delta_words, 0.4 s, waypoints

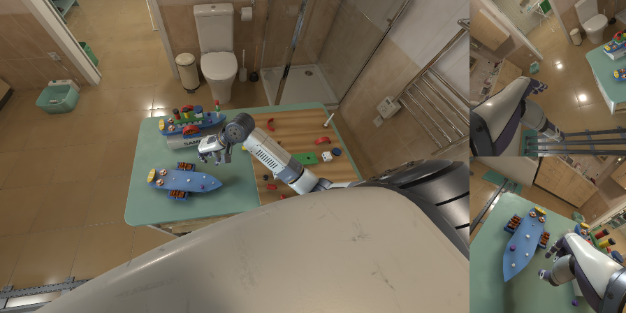R -93 609 328, -2 99 -10, -97 0 22, 16, tips 15 25 125, 15 68 126, 6 44 74, -10 40 66, -21 39 59. L -578 175 1, 0 100 0, 39 0 -92, 96, tips 15 12 123, 21 -106 124, 4 -106 125, -13 -107 122, -28 -104 102. Base. Head -23 60. Camera 707, 0 87 50, 100 0 0

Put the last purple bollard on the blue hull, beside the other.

R right 21 up 1 away 49 tipnear 2 cw 27 tipleft 1 open 1t500500500i500500500m500499500r500500500l499500499 L right 0 B500500500 E501500
